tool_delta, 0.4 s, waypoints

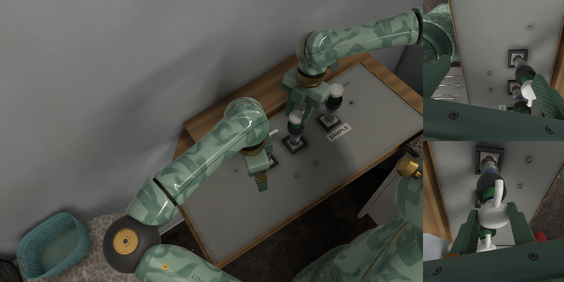R 82 793 467, -21 95 -24, 77 1 -64, 37. L -37 744 312, 0 100 0, -26 0 97, 110. Base. Camera 978, -17 87 45, 98 19 0

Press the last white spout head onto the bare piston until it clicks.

R505500514499501500490 L501502501500500500500 B500500500
